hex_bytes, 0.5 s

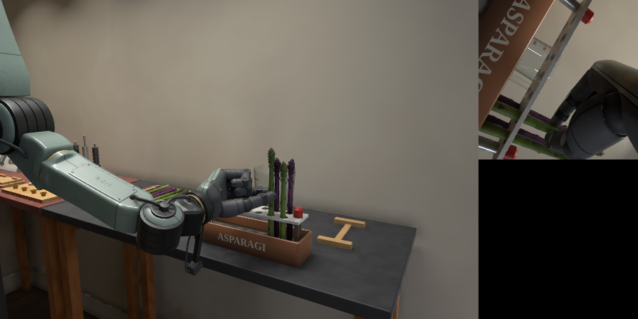R 57 210 720, 96 -1 27, -27 -17 95, 0, tips 19 42 148, 22 67 150, 8 53 78, -14 51 70. Base. Camera 354, 0 18 98, 100 0 0

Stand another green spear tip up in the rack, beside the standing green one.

9107CC7FB7FD7EC807FFF800800800800800800800800800800800800800800800
